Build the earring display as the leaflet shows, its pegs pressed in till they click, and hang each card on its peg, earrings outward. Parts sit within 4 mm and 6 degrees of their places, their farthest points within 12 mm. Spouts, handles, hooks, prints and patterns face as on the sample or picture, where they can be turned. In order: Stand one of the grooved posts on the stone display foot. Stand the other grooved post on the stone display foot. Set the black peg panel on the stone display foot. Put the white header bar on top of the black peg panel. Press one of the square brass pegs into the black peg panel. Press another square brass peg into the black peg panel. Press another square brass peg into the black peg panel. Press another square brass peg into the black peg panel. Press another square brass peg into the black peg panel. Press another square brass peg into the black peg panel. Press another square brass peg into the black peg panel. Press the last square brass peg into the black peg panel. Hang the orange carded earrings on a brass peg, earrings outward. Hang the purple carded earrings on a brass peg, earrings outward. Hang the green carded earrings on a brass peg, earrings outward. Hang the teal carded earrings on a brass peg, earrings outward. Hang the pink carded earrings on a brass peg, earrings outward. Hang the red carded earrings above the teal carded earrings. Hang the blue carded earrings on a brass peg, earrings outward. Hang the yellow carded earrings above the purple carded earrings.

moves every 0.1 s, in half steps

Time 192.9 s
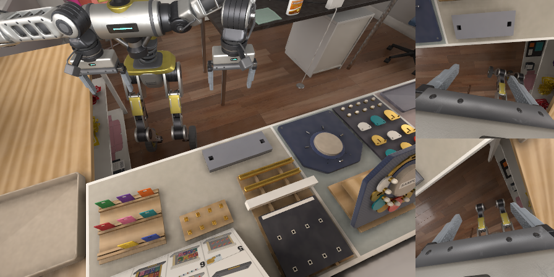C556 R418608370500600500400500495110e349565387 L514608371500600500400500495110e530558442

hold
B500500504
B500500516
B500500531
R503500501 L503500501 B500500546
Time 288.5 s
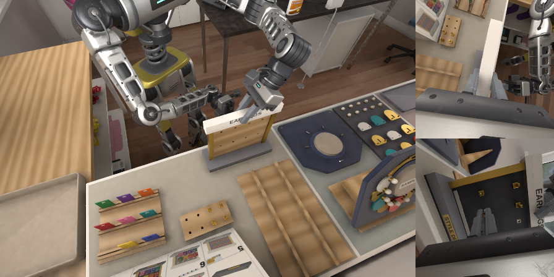C556 R527643355553499415499400500005e443625360 L520613343453586483466500594026e540573424

R500502500
R500502500501500502500
R502502493 L502510499
R505500484503500501500 L502514499
R508500479 L502516499
R508500480503498501500 L500520500
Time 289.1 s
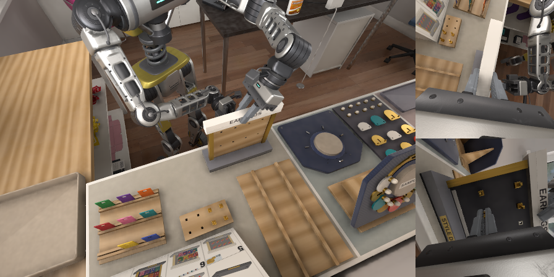C556 R528643353553501415500400499005e442624359 L520613343453586483466500594026e540573424

R506502481 L500522500
R505502484 L500524500
R504502482 L501526502
R506500475 L499526503503498501500
R508500468e504490486 L499526503504498501500
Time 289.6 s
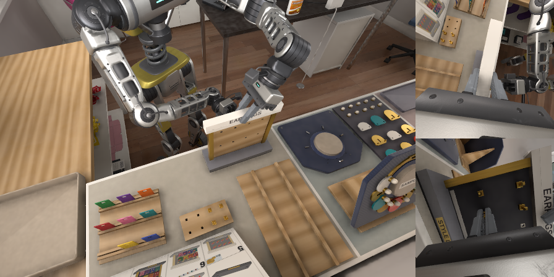C556 R529643350554502416501400498005e442624357 L520613343453586482466501594026e540573424

R508502466e506490485 L499526504
hold
R505502477 L499526503
R502502487 L500526500
R499502498 L502526499504500499500
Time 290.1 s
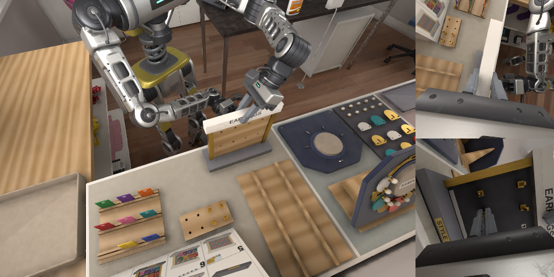C556 R529643350554502416501400499005e442623356 L520613343453586482466501594026e540573424

R499502503
L502526499
hold
hold
R498502501500502500517
hold
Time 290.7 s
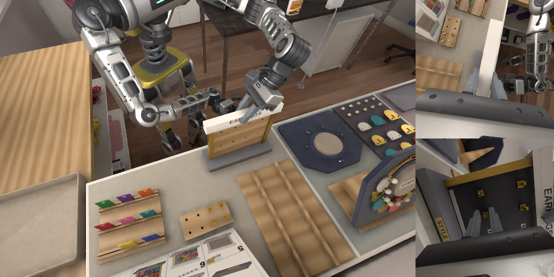C556 R529643350553501415501400499022e442623356 L520613343453586482466501594026e540573424

hold
R502502499
R498502501 L502524499
R491504505 L502522499
R476510510506500500500 L502520499
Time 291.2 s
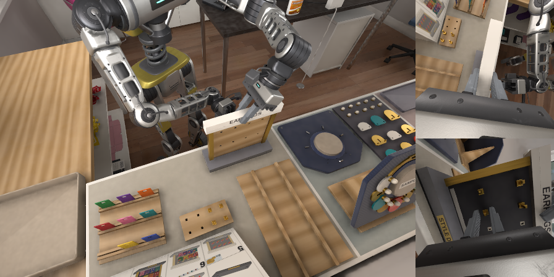C556 R527643351553502415501400498022e442624357 L520613343453586482466500594026e540573424

R456524515520500496500 L503516501
R434536511535500491500 L503512501
R411542498553502487500 L503510501
R395538482565506485500e394494459 L502508499
R389526465569512486500e384476450
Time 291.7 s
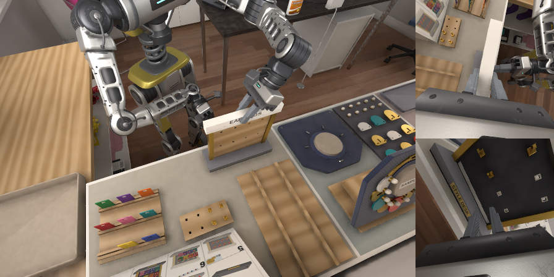C556 R508651352553528420491408462022e423626352 L520613343453586483466500594026e540573424

R393512449567516486487e379458447
R400502434565522487500e383438446
R413496422564526489500e396422446
R429490408560532491500e413412449
R445490398557536494500e436412454
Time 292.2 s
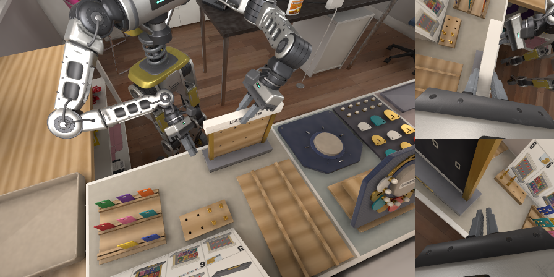C556 R481651331542568440466451420009e394608338 L520613343453586483466500594026e540573424

R466490391555540494500
R486490387551544496500
R506492384547548497500
R523498387546550499500
R541502394542554501500
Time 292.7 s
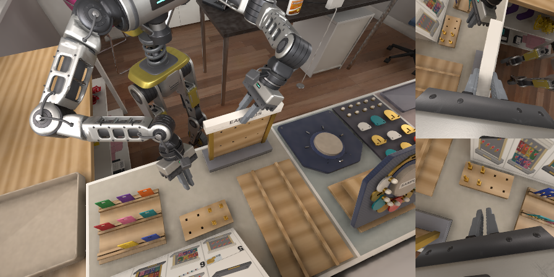C556 R480649303525588459434485426009e395598330 L520613343453586483466500594026e540573424

R553506406539554502500
R563514429533554504500
R564518451527548506500
R550520479519536506500
R532516496512524504500
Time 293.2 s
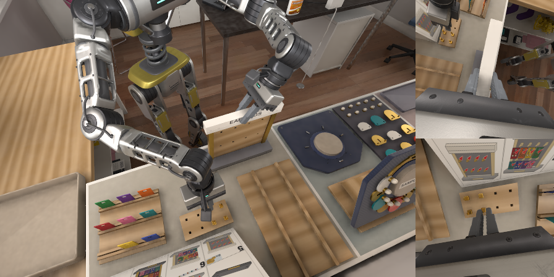C556 R496652286508598480407500462009e425601329 L520613343453586483466500594026e540573424

hold
R504504501
R500504500498500501500
hold
hold
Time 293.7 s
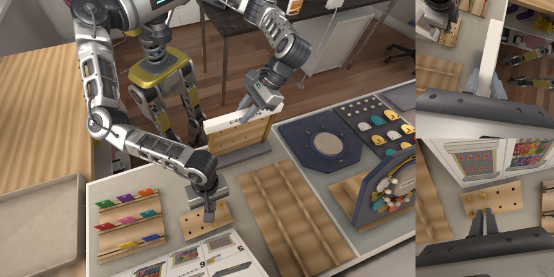C556 R497653286507598480406500465009e429601330 L520613343453586483466500594026e540573424

R500510500
R500520500
R500532500500502500500
R499538498
R499532498
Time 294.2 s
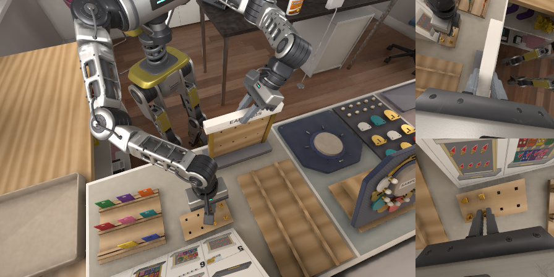C556 R497659286507598480406500466009e430603331 L520613343453586483466500594026e540573424

R500522500
hold
R500506500500500500491
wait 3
R500504500
R500496500
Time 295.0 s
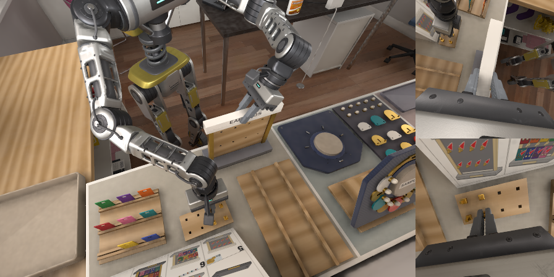C556 R497661286507598480406500466005e430604332 L520613343453586483466500594026e540573424

R498482501500498500500
R487462498496490499500e468486485
R473452501489480497500
R451462518480464496500
R437478544473452496500
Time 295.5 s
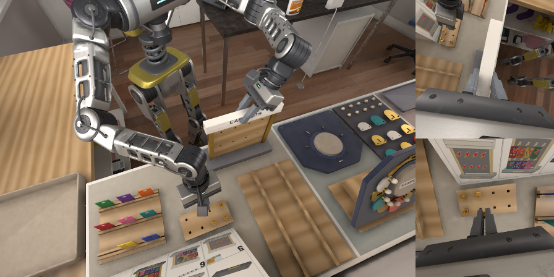C556 R491652288512595473412498452005e417602329 L520613343453586483466500594026e540573424

R433490571468446498500
R439496590464444499500
R453498606460444501500
R468496612456446502500
R488494616453450503500
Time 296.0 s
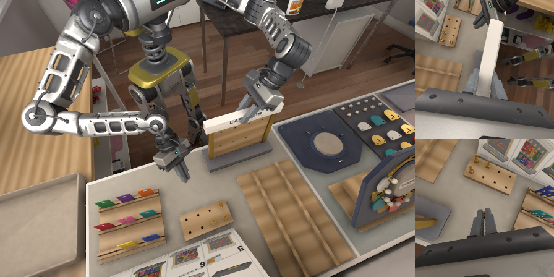C556 R477650309529584454442478422005e388597332 L520613343453586483466500594026e540573424

R505490616449454504500
R527484613443460506500
R547476604439464508500e560584535
R570466590437470508500e590586537
R587456577434474511500
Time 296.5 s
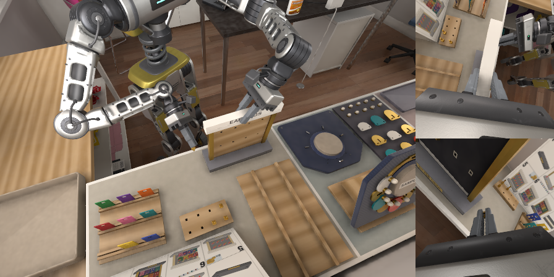C556 R483646339547557433476435428005e398613340 L520613343453586483466500594026e540573424

R598448560430480513500
R603440544429484513500
R599430526431490514500e605524537
R589426513435494515500e578520539
R563440504449498513500e551510525
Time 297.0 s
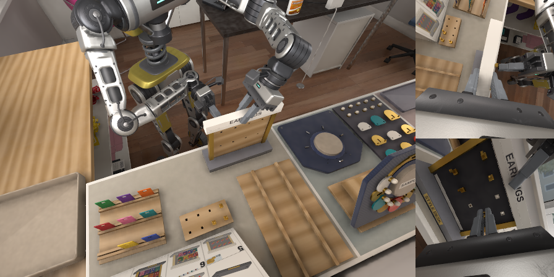C556 R511628352553511416496401484005e427624351 L520613343453586483466500594026e540573424

R537458498467500509500
R518476496483500506500
hold
hold
hold
R501502491502500499500 L503510501
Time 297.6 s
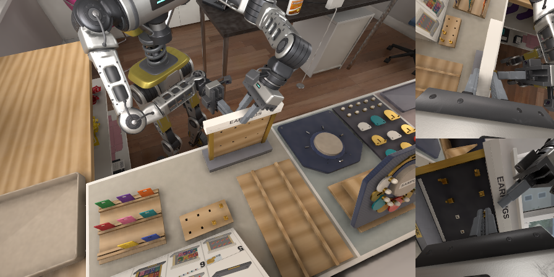C556 R516622351553500415501400500005e432624352 L520613343453586483466500594026e540573424

R504502482504500499500 L503512501
R505502477 L502516499
R506502479 L502518499
R507502483 L501520502
R507500483 L501520502502500499500
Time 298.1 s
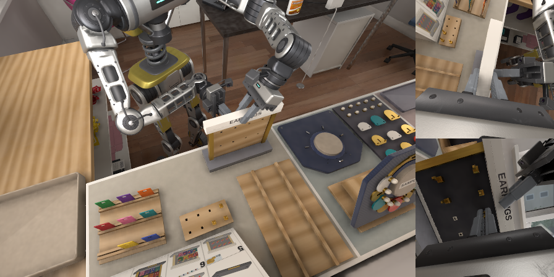C556 R517623347553501415500400499005e431623350 L520613343453586482466500594026e540573424

R506500479 L499522504
R506500473 L498522507504502501500
R506502468 L497522511507502502500
R506502466501502502500
R504502469
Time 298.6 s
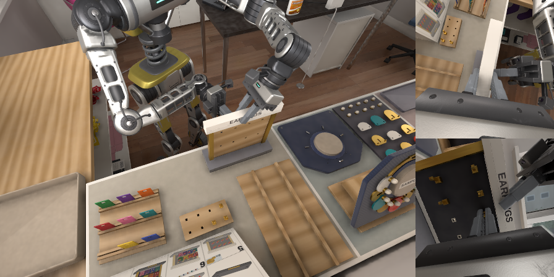C556 R518622345554502416500400498005e430622349 L520613343453586482466501594026e540574424

R504502475 L497522509
R500502487 L498522507504500501500
R498502501 L501522502
R499502503
L502522499502500499500
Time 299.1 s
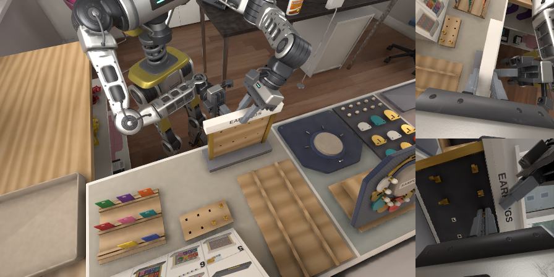C556 R518622346553502416501400498005e430623349 L520613343453586483466500594026e539573424

hold
hold
R498502501500500500517
hold
hold
hold
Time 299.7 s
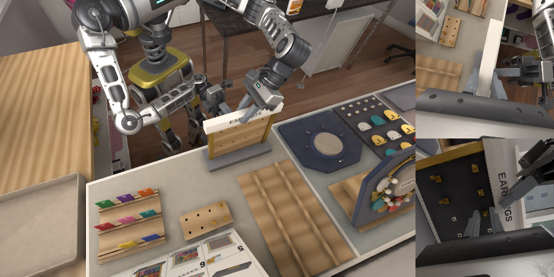C556 R517622346553501415501400499022e430623350 L520613343453586483466500594026e539573424

hold
R494504502502500499500 L502520499
R482508508504500499500 L502518499
R463524515516500497500 L502514499
R446542516529500492500e455510504 L502512499
R429560507545502489500e430506498 L503510501
